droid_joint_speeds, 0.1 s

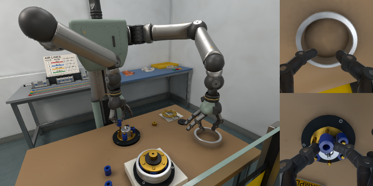R joints 98 2 -121 121 -59 -8 80, 322 0 95, 0 0 -100, -56 83 1, 18, tips 0 -19 144, 23 79 144, 0 17 146, -23 79 144. L joints 94 49 -123 84 -59 5 9, 554 383 69, 1 -1 -100, 44 90 0, 29, tips 0 24 145, 23 -102 129, 0 -23 147, -23 -102 129. Torso joints 853. Base. Camera 981 -124 494, -87 33 -36, 38 92 -6

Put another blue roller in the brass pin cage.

[-0.08, -0.07, -0.03, -0.07, 0.01, -0.05, 0.00, 0.97, 0.000, 0.000, 0.000, 0.000, 0.000, 0.000, 0.000, 0.000, 0.000, 0.000, 0.000, 0.000, 0.00, 0.00, 0.00, -0.01, 0.00, 0.00, 0.00, 0.77, 0.000, 0.000, 0.000, 0.000, 0.000, 0.000, 0.000, 0.000, 0.000, 0.000, 0.000, 0.000, 0.000, 0.000, 0.000, 0.00]
